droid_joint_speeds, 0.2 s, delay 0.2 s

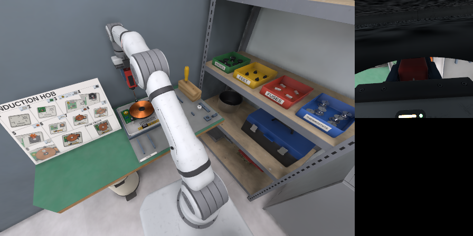R joints -7 45 50 0 85 -1, 735 82 226, 0 0 -100, 13 -99 0, 42. Torso joints 419. Base. Camera -6 117 649, 61 -27 -75, -41 -91 0

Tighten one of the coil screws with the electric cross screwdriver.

[0.00, 0.00, 0.00, 0.00, 0.00, 0.00, 0.81, 0.000, 0.000, 0.000, 0.00]
